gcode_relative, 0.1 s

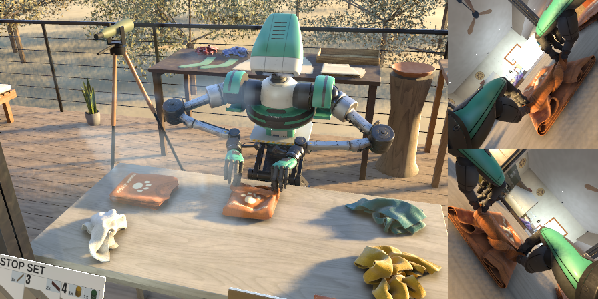R 508 -81 851, 57 3 -82, 75 38 54, 1, tips 16 39 124, 22 54 127, 6 56 126, -13 47 122, -28 49 109. L 503 79 846, 59 -5 -80, -73 38 -56, 0, tips 15 -39 124, 21 -52 126, 5 -52 125, -13 -47 122, -28 -49 109. Base. Camera 1914 356 1733, -85 -29 -45, -31 95 -4

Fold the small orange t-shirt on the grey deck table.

T1 G91 G1 X0.0 Y0.0 Z0.0 A0.0 B0.0 C0.0 S0.0
